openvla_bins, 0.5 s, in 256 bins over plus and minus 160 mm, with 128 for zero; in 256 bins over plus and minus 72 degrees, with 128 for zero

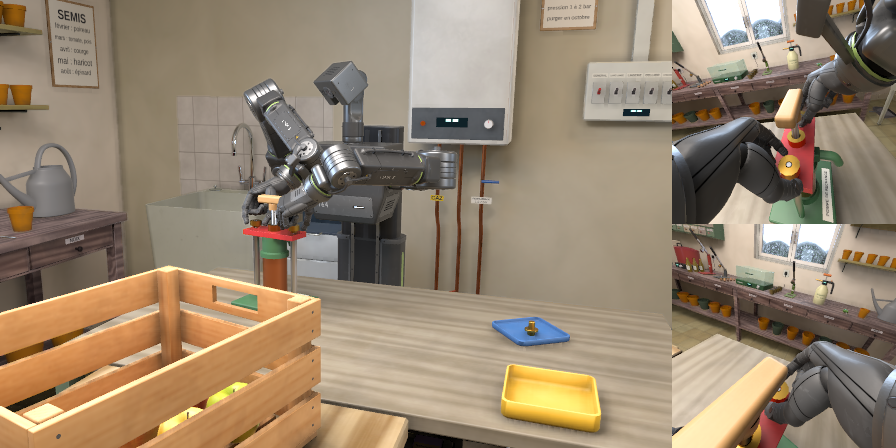R -186 -8 1371, -17 94 -29, -95 -8 30, 20, tips 13 16 104, 13 62 105, 6 36 62, -8 34 56, -18 33 50. L -95 4 1312, -5 75 66, 100 2 5, 21, tips 12 -16 104, 13 -62 105, 5 -36 62, -8 -34 56, -17 -33 50. Base. Camera 1302, 1 -98 -20

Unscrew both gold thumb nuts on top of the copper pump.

128 129 128 128 127 128 40 128 132 128 128 124 128 128 128 128 128 128 128 128 128 128 128 128 127 128 127 128 43 128 124 128 128 132 128 128 128 128 128 128 128 128 128 128 128 128 128
